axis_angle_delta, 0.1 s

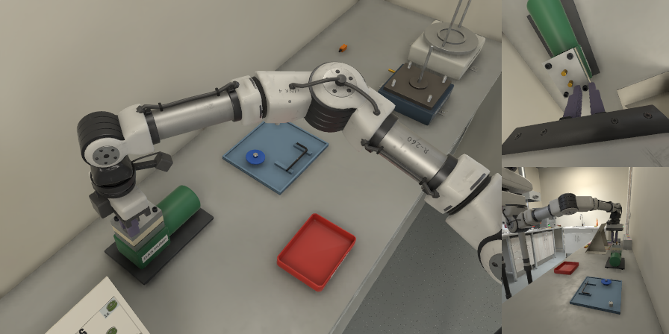R 821 249 147, -1 0 -100, -97 24 1, 15. Base. Camera 379 533 866, 36 -55 -75, -82 -57 3

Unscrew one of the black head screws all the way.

position: 0.0 0.0 0.0; rotation: -0.10 0.18 0.98 0.2; gripper: 0.0
base: 0.0 0.0 0.0
